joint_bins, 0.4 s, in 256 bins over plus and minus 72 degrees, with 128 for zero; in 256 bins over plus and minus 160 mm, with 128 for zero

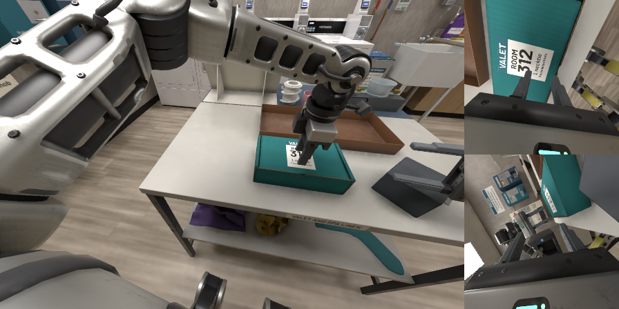R joints 102 72 -122 85 3 68 -8, 458 -266 150, 15 97 -17, -19 -14 -97, 70. L joints 113 -1 -113 75 -64 74 -13, 463 -54 111, 7 1 -100, -99 -14 -7, 40. Torso joints 318. Base. Camera 118 26 395, 69 23 -69, 32 -95 0

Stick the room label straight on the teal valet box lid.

128 128 128 128 128 128 128 163 145 149 132 152 135 135 129 163 128 128 128 128
